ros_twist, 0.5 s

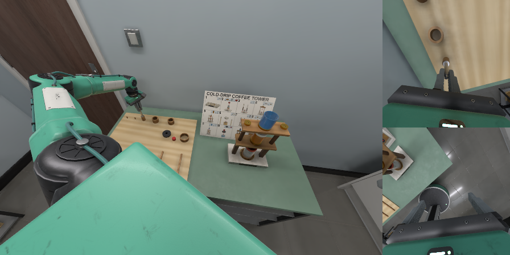R 487 -311 1149, 0 0 -100, 0 -100 0, 110. L 443 774 861, 1 0 -100, -100 -1 -1, 11. Base. Head 38 49. Camera 115 50 1476, 51 41 -76, 62 -78 0

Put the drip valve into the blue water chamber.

right_twist: {linear: {x: 0.000, y: 0.000, z: 0.000}, angular: {x: 0.00, y: 0.00, z: 0.00}}
right_gripper: {position: 0.110}
left_twist: {linear: {x: 0.001, y: -0.007, z: 0.098}, angular: {x: 0.00, y: 0.00, z: 0.00}}
left_gripper: {position: 0.007}
cmd_vel: {linear: {x: 0.000, y: 0.000}, angular: {z: 0.000}}
head: {pan: 0.00, tilt: 0.00}
